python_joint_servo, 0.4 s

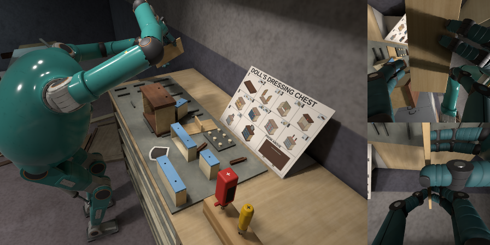R joints 135 47 -67 93 75 -90 -24, 599 3 321, 64 10 -76, -16 99 -1, 0, tips 0 -8 145, 12 10 146, -12 10 146. L joints 78 63 -37 107 -41 29 -73, 543 4 272, 18 -98 1, -28 -4 96, 100, tips 0 60 146, 12 -58 147, -12 -58 147. Torso joints 378. Base. Camera 131 -1042 689, 36 71 -60, 89 -45 0
right.servo_j([2.351, 0.814, -1.172, 1.624, 1.310, -1.573, -0.411])
right.gripper.move(0.000)
right.move_thumb(0.000, -0.008, 0.145)
right.move_index(0.012, 0.010, 0.146)
right.move_middle(-0.012, 0.010, 0.146)
left.servo_j([1.360, 1.098, -0.645, 1.865, -0.708, 0.502, -1.273])
left.gripper.move(0.100)
left.move_thumb(0.000, 0.060, 0.146)
left.move_index(0.012, -0.058, 0.147)
left.move_middle(-0.012, -0.058, 0.147)
torso.move(0.378)
base.move(0.000, 0.000, 0.000)

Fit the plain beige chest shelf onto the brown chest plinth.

right.move_thumb(0.000, 0.011, 0.135)
right.move_index(0.012, -0.004, 0.140)
right.move_middle(-0.012, -0.004, 0.140)
left.servo_j([1.288, 1.140, -0.568, 1.878, -0.667, 0.556, -1.306])
left.gripper.move(0.101)
